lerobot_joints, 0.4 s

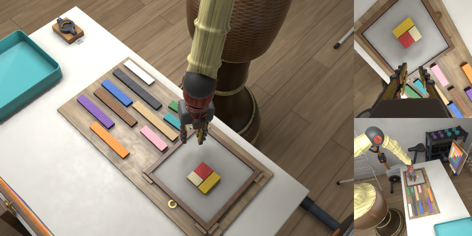R joints -8 33 38 86 0 23 -30, 584 75 89, 1 0 -100, 61 -80 0, 35. Torso joints 376. Base. Camera 1104 232 1093, -48 -19 -86, -42 90 3
{"j1.pos": -7.6, "j2.pos": 32.8, "j3.pos": 37.7, "j4.pos": 85.7, "j5.pos": 0.1, "j6.pos": 23.3, "j7.pos": -29.8, "grip.pos": 26, "t1.pos": 376.0, "forward.pos": 0.0, "left.pos": 0.0, "turn_left.pos": 0.0}

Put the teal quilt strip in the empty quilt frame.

{"j1.pos": -4.5, "j2.pos": 30.3, "j3.pos": 40.0, "j4.pos": 89.5, "j5.pos": -0.7, "j6.pos": 19.5, "j7.pos": -49.6, "grip.pos": 26, "t1.pos": 376.0, "forward.pos": 0.0, "left.pos": 0.1, "turn_left.pos": 0.0}
